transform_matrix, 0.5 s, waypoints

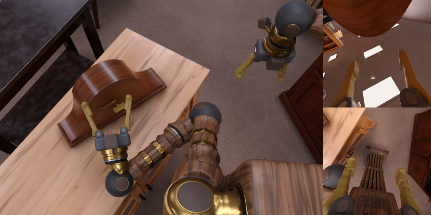R 427 58 1044, 0 0 -100, 0 -100 0, 100. L 293 467 1052, 91 26 32, -29 96 3, 100. Camera 13 283 1648, 43 6 -90, 10 -99 -2
right matrix: 1.000 0.000 -0.001 0.427 0.000 -1.000 -0.001 0.058 -0.001 0.001 -1.000 1.044; gripper: 0.100
left matrix: 0.301 -0.286 0.910 0.293 0.119 0.958 0.262 0.467 -0.946 0.030 0.323 1.052; gripper: 0.100

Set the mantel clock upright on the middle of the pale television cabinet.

right matrix: 1.000 0.000 0.000 0.427 0.000 -1.000 -0.001 0.058 0.000 0.001 -1.000 1.044
left matrix: -0.062 0.045 0.997 0.309 0.374 0.927 -0.019 0.499 -0.925 0.372 -0.075 1.082
